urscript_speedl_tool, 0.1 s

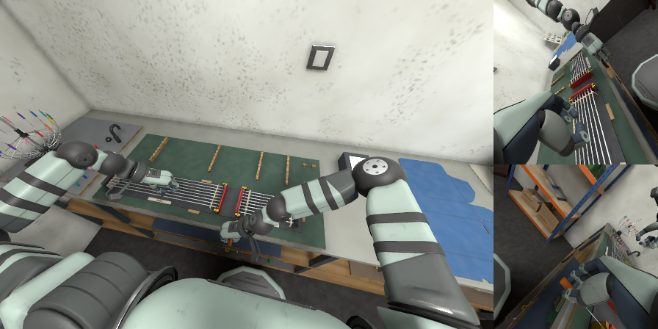R -57 642 153, -1 100 -5, -99 -1 16, 8, tips 13 29 105, 20 50 106, 5 49 106, -8 35 49. L -282 534 293, 1 100 -1, -98 1 -21, 3, tips 14 -28 91, 15 -51 92, 5 -37 62, -8 -34 55. Base. Head 12 52. Camera 690, 0 79 62, 100 0 0

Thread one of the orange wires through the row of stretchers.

speedl(in_tool([-0.018, 0.003, -0.001, 0.00, 0.00, 0.00]), a=5) # right
rq_move(255) # right
set_thumb([0.000, 0.000, 0.000]) # right
set_index([0.000, 0.000, 0.000]) # right
set_middle([0.000, 0.000, 0.000]) # right
set_ring([0.000, 0.000, 0.000]) # right
speedl(in_tool([0.000, 0.000, 0.000, 0.00, 0.00, 0.00]), a=5) # left
rq_move(245) # left
set_thumb([0.000, 0.000, 0.000]) # left
set_index([0.000, 0.000, 0.000]) # left
set_middle([0.000, 0.000, 0.000]) # left
set_ring([0.000, 0.000, 0.000]) # left
set_base([0.000, 0.000, 0.00])
set_head([0.00, 0.00])
